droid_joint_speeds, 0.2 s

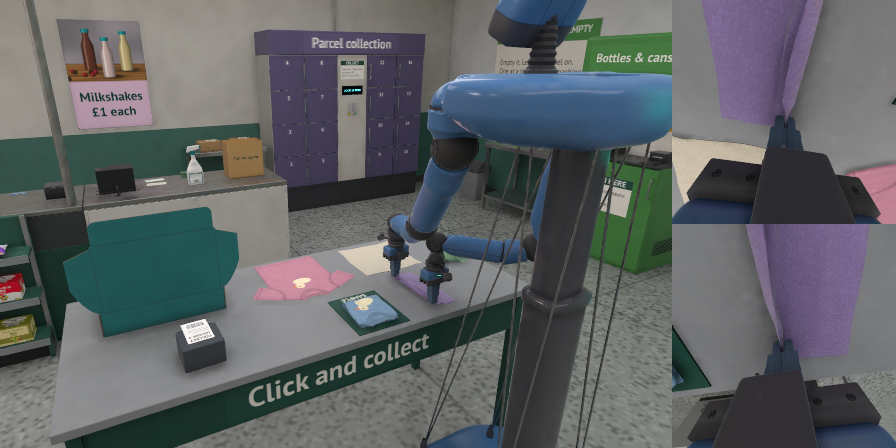R joints -44 -1 94 0 -92 43, 333 24 19, 0 0 -100, 0 -100 0, 4. L joints -21 32 48 0 -79 -159, 571 23 21, 1 0 -100, 0 100 0, 3. Torso joints 785. Base. Camera -767 999 830, 83 -44 -34, -47 -88 -1

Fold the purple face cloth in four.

[0.04, -0.15, 0.45, -0.07, -0.22, -0.06, 0.99, -0.10, -0.17, 0.60, -0.03, -0.33, 0.11, 1.00, 0.001, 0.000, 0.000, 0.00]
